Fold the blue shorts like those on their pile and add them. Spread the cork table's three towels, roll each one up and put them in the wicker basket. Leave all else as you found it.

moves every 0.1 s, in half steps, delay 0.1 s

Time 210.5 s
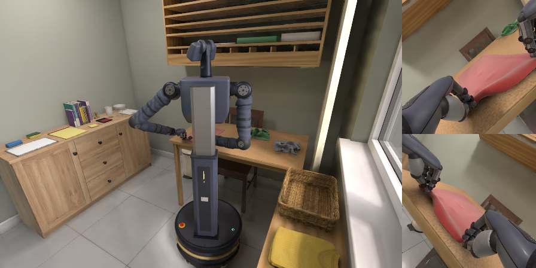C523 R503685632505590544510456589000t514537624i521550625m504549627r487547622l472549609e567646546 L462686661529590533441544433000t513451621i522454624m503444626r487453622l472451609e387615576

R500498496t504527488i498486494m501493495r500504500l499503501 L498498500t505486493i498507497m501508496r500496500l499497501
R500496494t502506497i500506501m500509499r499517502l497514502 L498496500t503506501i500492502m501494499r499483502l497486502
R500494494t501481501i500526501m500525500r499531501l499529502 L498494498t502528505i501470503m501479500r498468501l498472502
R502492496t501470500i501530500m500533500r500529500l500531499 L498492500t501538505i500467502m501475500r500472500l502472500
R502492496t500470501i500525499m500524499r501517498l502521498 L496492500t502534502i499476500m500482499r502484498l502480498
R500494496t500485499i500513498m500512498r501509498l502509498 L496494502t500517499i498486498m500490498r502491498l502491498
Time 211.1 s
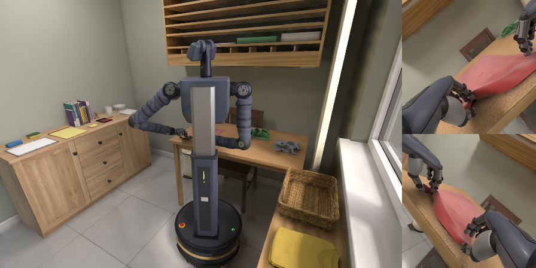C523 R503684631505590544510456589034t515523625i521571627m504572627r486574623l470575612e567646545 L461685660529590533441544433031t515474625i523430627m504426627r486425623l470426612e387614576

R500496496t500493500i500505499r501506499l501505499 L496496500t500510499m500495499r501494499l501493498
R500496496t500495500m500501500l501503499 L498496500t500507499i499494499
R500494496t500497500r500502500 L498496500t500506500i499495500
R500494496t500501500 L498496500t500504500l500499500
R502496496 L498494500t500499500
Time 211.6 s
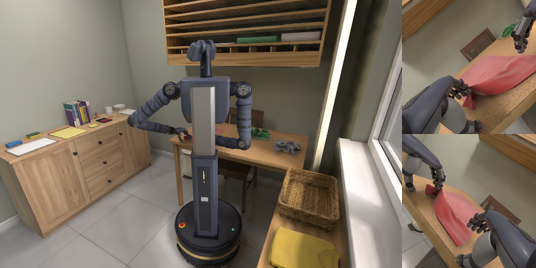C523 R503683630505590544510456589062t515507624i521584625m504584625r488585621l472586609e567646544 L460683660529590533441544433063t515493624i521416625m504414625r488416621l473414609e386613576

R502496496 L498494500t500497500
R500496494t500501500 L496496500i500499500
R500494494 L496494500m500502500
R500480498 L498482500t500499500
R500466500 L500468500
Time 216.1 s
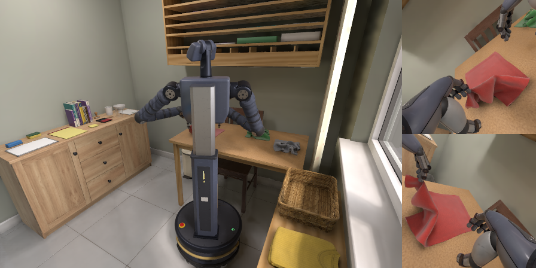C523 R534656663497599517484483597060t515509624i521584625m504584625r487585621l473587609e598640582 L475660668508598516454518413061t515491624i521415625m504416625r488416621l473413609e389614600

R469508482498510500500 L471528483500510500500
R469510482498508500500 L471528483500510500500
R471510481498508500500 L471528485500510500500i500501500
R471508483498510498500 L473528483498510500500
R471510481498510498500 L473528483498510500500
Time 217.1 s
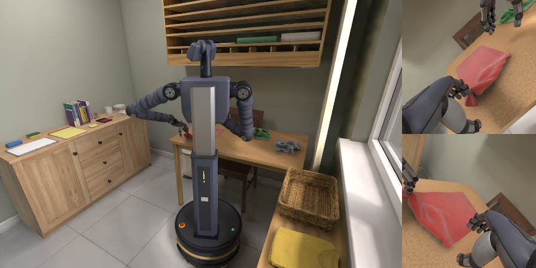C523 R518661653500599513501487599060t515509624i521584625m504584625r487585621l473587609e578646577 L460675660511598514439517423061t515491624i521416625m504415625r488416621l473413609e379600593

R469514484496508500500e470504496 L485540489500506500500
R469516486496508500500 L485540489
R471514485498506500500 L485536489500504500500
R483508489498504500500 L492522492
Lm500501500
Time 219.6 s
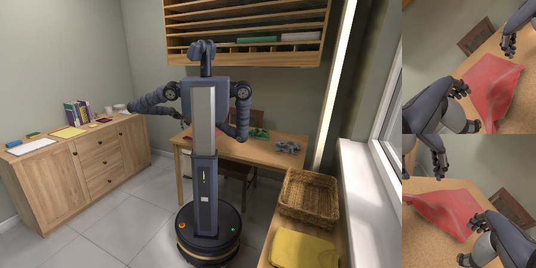C523 R509665648501599510509490599060t515509624i521584625m504584625r487585621l473587609e569647576 L465660670513598515437520425060t515491624i521416625m504416625r488416621l473413609e380596601

L519466521502500498500
L523464523504500498500
L525464525
L523464525502500498500
L523464525504500498500
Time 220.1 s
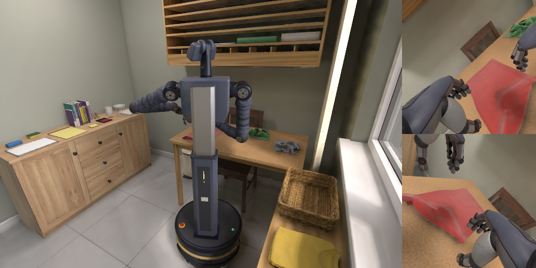C523 R509665648501599510509490599060t515509624i521584625m504584625r487585621l473587609e569647576 L470651677514597517437522425060t515491624i521416625m504416625r488416621l473413609e382598606

L523464525504500498500
L525464525
L521468521502500498500
L513482511
hold
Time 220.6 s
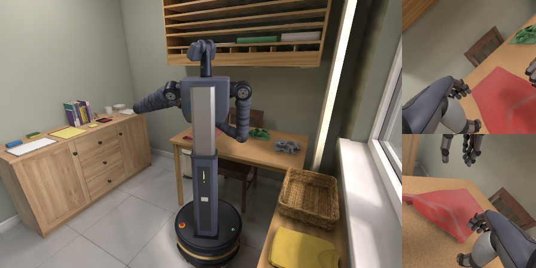C523 R509665648501599510509490599060t515509624i521584625m504584625r487585621l473587609e569647576 L477641683516597519438525426060t515491624i521416625m504416625r488416621l473413609e386601612

hold
R515502525500504500500t500502500i500498500m500498500r500498500l500498500 L509512522498498502500t500498500i500502500m500502500r500502500l500502500
R533506552498506500500t500503500m500499500r500496500l500496500 L520526545496498502500t500496500m500501500r500504500l500504500e534524536
R539508566496506500500t500513499i500493500m500496499 L527534557494498504500t501486499i500507499m500504499r500503500
R539508566498508502500t500503500i500498500m500499500 L525532557494498504500t500495500i500502500m500501500
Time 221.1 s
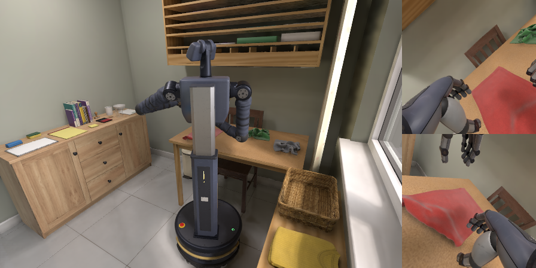C523 R512666653501600510511490599058t515510624i521583625m504583625r487583621l473584609e570647578 L479644688515597518438524425057t515490624i521418625m504417625r488417621l473416609e390604617

R537506562498508502500t501513499i500492500m500495500 L523530551496498504500t500488499i500507500m500505500
R537506560498508500500t500496500i500501500m500499500 L522530549496498504500t499505501i500498501m500501501
R537506562498508500500e508490538 L525530551496498504500i500498500
R537506564498508500500m500501500e512488541 L525532555494500504500m500499500
R539506564498508500500e525480551 L523532555494500504500t500503500
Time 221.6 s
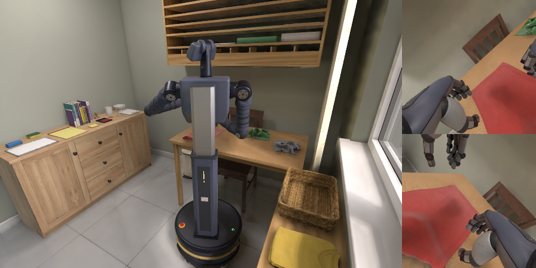C523 R522668671501600507518493598048t515516624i521579625m504580625r487581621l473583609e572645588 L486652703511598514439518423048t515484625i521421626m504420626r488419621l473417609e403610627

R537506562500508500500e527478551 L523530553496498504500
R537506560500508500500e516480543 L523530551496498504500
R537506560498508500500 L525528551496498504500
R537506562498508502500 L525530553496498504500
R537506562498508502500 L523532553496498504500
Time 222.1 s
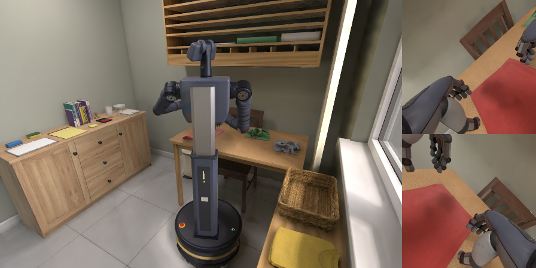C523 R533670688501600505526495597052t515513624i521580625m504580625r487581621l473583609e576639600 L492661717507599508439511422052t515487625i521420625m504420625r488419621l473417609e417612638

R539506562498508500500 L523530553496498504500
R539506562500508500500 L525530551496498504500
R537506560500508500500 L525530553496498504500
R535508556498506500500 L522532549496498504500
R522526535500504500500 L513540529
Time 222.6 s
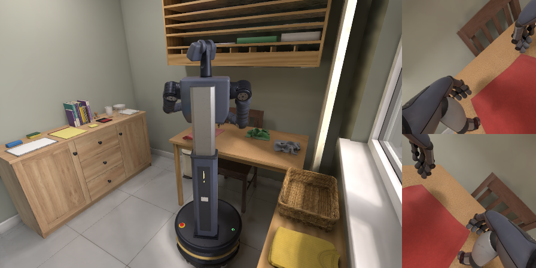C523 R543672705501600503533497594052t515513624i521580625m504580625r487581621l473583609e575634610 L498670731503600503440505420052t515487625i521420625m504420625r488419621l473417609e436611647

R507544512 L503550510500500502500
R498554498 L496554500
R498552498 L498552498
R500542500500500500500 L500544500
R500530500 L502532502
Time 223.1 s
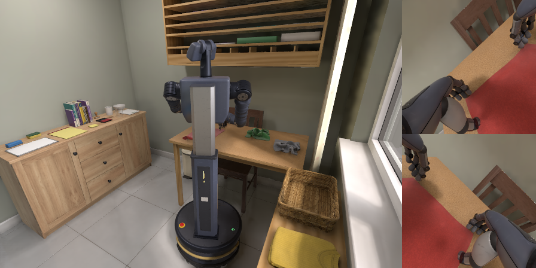C523 R546683710501600502534497594052t515513624i521580625m504580625r487581621l473583609e572633612 L500683735502600502440502420052t515487625i521420625m504420625r488419621l473417609e449612648

R500516500
L500504498
hold
hold
Rt500504500i500496500m500496500r500496500l500495500 Lt501495500i500504500m500504500r500504500l500504500
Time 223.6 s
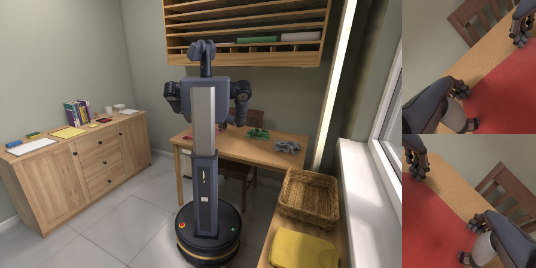C523 R546687710501600502534498594052t515514624i521580625m504580625r487581621l473583609e571633612 L500687735502600502440503420052t514487624i521420625m504420625r488419621l473417609e453612648

Rt500505500i500495500m500495500r500495500 Li500505500m500505500r500505500l500505500
Ri500495500r500495500l500495500 Li500505500m500505500r500505500l500505500
Rt500505500i500495500m500495500r500495500l500495500 L500502502t501495500i500505500m500505500r500505500l500505500
Rt500505500i500495500m500495500r500495500l500494500 L500502502i500505500m500505500r500505500l500505500
Ri500495500m500495500r500495500l500495500 Lt501495500i500505500m500505500r500505500l500505500
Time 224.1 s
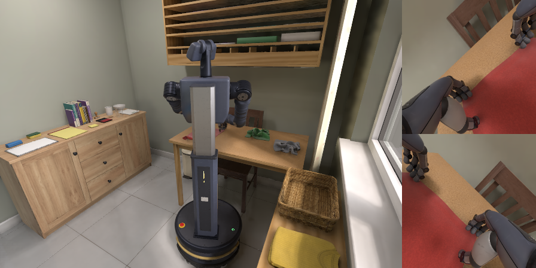C523 R545687710501600502534498594043t515516624i521574625m504574625r487574622l472575609e571633612 L500687735501600502440503420043t515484625i521426625m504426625r488426622l472424609e453612648

Rt500499500i500495500m500495500r500495500l500495500 Lt500495500i500505500m500505500r500505500l500505500
Rt500499500i500495500m500495500r500495500l500495500 Lt500494500i500505500m500505500r500505500l500505500
Ri500494500m500495500r500495500l500495500 Lt500494500i500505500m500505500r500505500l500505500
Ri500494500m500495500r500495500l500495500 Lt500493500i500505500m500505500r500505500l500505500
Ri500494500m500495500r500495500l500495500 Lt500493500i500505500m500505500r500505500l500505500
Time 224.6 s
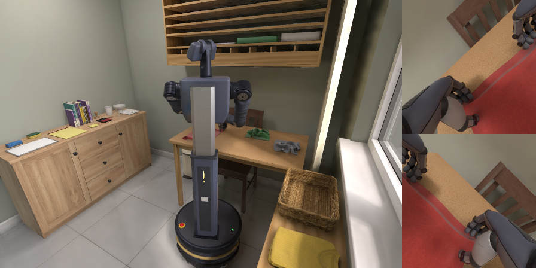C523 R546687710501600502534498594036t515516624i521567626m504567625r488566622l472567609e571633612 L500687735502600502440503420031t514480625i521434625m504433626r488434622l472432609e453612648

Ri500494500m500495500r500495500l500495500 Lt501492500i500505500m500506500r500505500l500505500
Ri500493500m500495500r500495500l500495500 Lt501492499i500506500m500506500r500505500l500505500
Ri500493499m500495500r500495500l500495500 Lt500491499i500506500m500506500r500505500l500505500
Ri500492499m500495500r500495500l500495500 Lt500492499i500506499m500506499r500505500l500505500
Ri499493499m500495500r500495500l500495500 Lt500494500i500506500m500506500r500505500l500505500
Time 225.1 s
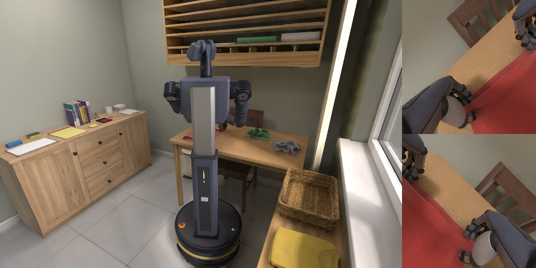C523 R546687710501600502534498594028t515516624i522558626m504559626r487558622l472559609e571633612 L500687735502600502440503420014t515470625i521442626m504441626r488441622l472440609e453612648

Ri499494500m500495500r500495500l500495500 Lt500494500i500506500m500506500r500505500l500505500
R502504498i500494500m500494500r500495500l501495500 Lt500493500i500506500m500506500r500505500l501505500
Ri500494499m500494500r500495500l501495500 Lt500491499i500507499m500507499r500505500l501506500
Ri500494498m500494499r500495500l500495500 Lt500495499i500507498m500507499r500505500l500505500
Rt500504500i500498499r500496500l500497500 Lt501487497i499507498m500505498r500505500
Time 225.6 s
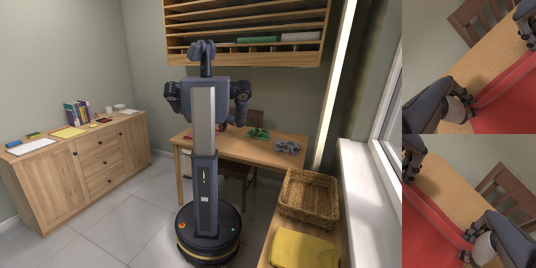C523 R546687710501600503534497594019t515516624i521549625m504552626r487550622l473551609e572633612 L500686735502600502440503420006t515468626i521448626m504447627r488449622l472449609e453612648

Rt501518498i499494498m500497498 Lt502474491i498512495m500508495
Rt502530494i499489496m500495497 Lt504463485i498516493m501510494
Rt503536489i498484493m501492496 Lt504462483i498519491m501511494
Rt503531489m501490497
hold
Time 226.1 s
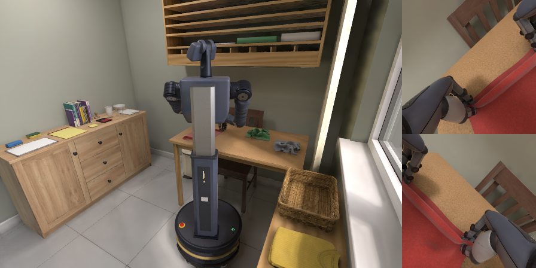C523 R546687709501600502534498594002t516528624i522544623m505546624r487547622l472549609e571633612 L500687735502600502440503420001t515465626i522449626m504449626r488453622l472451609e453612648

Rt503531489
Rt503531488i498485492
Rm498493496
hold
hold
hold
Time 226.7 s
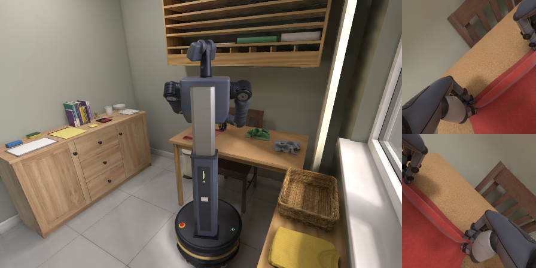C523 R546687710501600502534498594000t516530624i521547624m504545625r487547622l472549609e572633612 L500686735502600502440503420001t516465626i522449626m504449626r488453622l472451609e453612648

hold
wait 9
R502488502e510496503 L498490500
R500472498 L498472498
R491452484 L489452485
R481440471 L481440471e415498490
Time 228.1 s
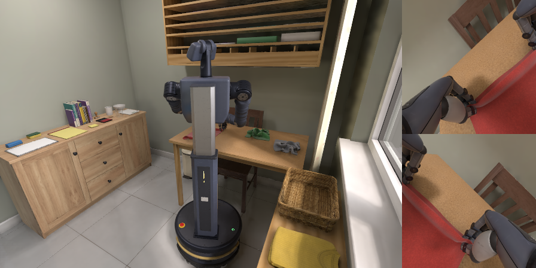C523 R546684710501600502534498594000t516531624i521547624m504545625r487547622l472549609e573632612 L500684735501600502440503420000t516465625i522449626m504450626r488453622l472451609e450612648

R485458477 L483458475
R494486490
hold
hold
hold
